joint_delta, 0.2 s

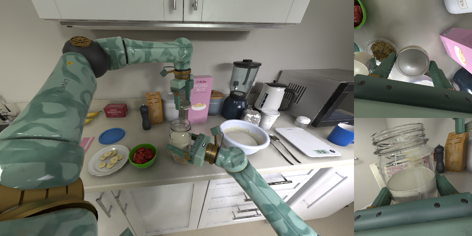R joints 59 -5 -64 78 -78 41 -75, 411 273 145, -18 98 0, 98 18 -1, 80. L joints -39 136 49 78 149 -101 148, 559 352 222, 9 1 -100, 99 6 9, 73. Torso joints 307. Camera 149 57 455, 66 53 -53, 63 -78 0

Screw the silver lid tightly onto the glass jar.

R502501499503499498504490 L558476531563521442478490
